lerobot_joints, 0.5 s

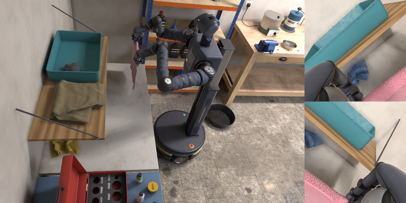R joints 53 46 -22 130 47 -101 41, 511 -230 1128, 26 3 -96, 96 9 26, 0, tips 14 38 126, 22 51 126, 4 53 126, -13 47 122, -27 49 110. L joints 95 27 -76 121 50 -98 82, 508 29 1128, 25 -2 -97, -96 7 -25, 0, tips 14 -37 125, 19 -52 126, 5 -50 125, -12 -46 122, -28 -49 109. Torso joints 694. Base. Camera 680 1384 2204, -16 -66 -73, -99 10 13
{"right_j1.pos": 53.2, "right_j2.pos": 46.3, "right_j3.pos": -22.4, "right_j4.pos": 129.8, "right_j5.pos": 47.4, "right_j6.pos": -101.1, "right_j7.pos": 40.6, "right_grip.pos": 0, "right_thumb_x.pos": 13.9, "right_thumb_y.pos": 37.5, "right_thumb_z.pos": 125.8, "right_index_x.pos": 21.7, "right_index_y.pos": 50.5, "right_index_z.pos": 125.7, "right_middle_x.pos": 3.9, "right_middle_y.pos": 52.7, "right_middle_z.pos": 126.3, "right_ring_x.pos": -12.5, "right_ring_y.pos": 47.4, "right_ring_z.pos": 122.0, "right_little_x.pos": -27.1, "right_little_y.pos": 49.4, "right_little_z.pos": 109.5, "left_j1.pos": 94.6, "left_j2.pos": 27.3, "left_j3.pos": -75.7, "left_j4.pos": 121.5, "left_j5.pos": 49.7, "left_j6.pos": -98.5, "left_j7.pos": 81.8, "left_grip.pos": 0, "left_thumb_x.pos": 14.0, "left_thumb_y.pos": -36.6, "left_thumb_z.pos": 124.9, "left_index_x.pos": 18.6, "left_index_y.pos": -51.6, "left_index_z.pos": 125.9, "left_middle_x.pos": 4.5, "left_middle_y.pos": -50.0, "left_middle_z.pos": 124.8, "left_ring_x.pos": -12.2, "left_ring_y.pos": -46.4, "left_ring_z.pos": 121.9, "left_little_x.pos": -27.9, "left_little_y.pos": -49.0, "left_little_z.pos": 109.4, "t1.pos": 693.9, "forward.pos": 0.0, "left.pos": 0.0, "turn_left.pos": 0.0}

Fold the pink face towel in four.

{"right_j1.pos": 52.9, "right_j2.pos": 46.4, "right_j3.pos": -22.3, "right_j4.pos": 130.2, "right_j5.pos": 47.5, "right_j6.pos": -101.1, "right_j7.pos": 40.7, "right_grip.pos": 0, "right_thumb_x.pos": 17.3, "right_thumb_y.pos": 65.2, "right_thumb_z.pos": 115.1, "right_index_x.pos": 19.5, "right_index_y.pos": 35.9, "right_index_z.pos": 119.8, "right_middle_x.pos": 5.0, "right_middle_y.pos": 45.2, "right_middle_z.pos": 122.7, "right_ring_x.pos": -12.5, "right_ring_y.pos": 48.0, "right_ring_z.pos": 121.9, "right_little_x.pos": -27.1, "right_little_y.pos": 50.2, "right_little_z.pos": 109.5, "left_j1.pos": 94.5, "left_j2.pos": 27.3, "left_j3.pos": -75.8, "left_j4.pos": 122.1, "left_j5.pos": 49.4, "left_j6.pos": -98.7, "left_j7.pos": 82.3, "left_grip.pos": 0, "left_thumb_x.pos": 17.4, "left_thumb_y.pos": -60.2, "left_thumb_z.pos": 115.8, "left_index_x.pos": 19.2, "left_index_y.pos": -36.6, "left_index_z.pos": 120.3, "left_middle_x.pos": 4.8, "left_middle_y.pos": -45.3, "left_middle_z.pos": 122.5, "left_ring_x.pos": -12.2, "left_ring_y.pos": -46.4, "left_ring_z.pos": 122.0, "left_little_x.pos": -27.8, "left_little_y.pos": -49.0, "left_little_z.pos": 109.4, "t1.pos": 693.9, "forward.pos": 0.1, "left.pos": 0.0, "turn_left.pos": 0.0}
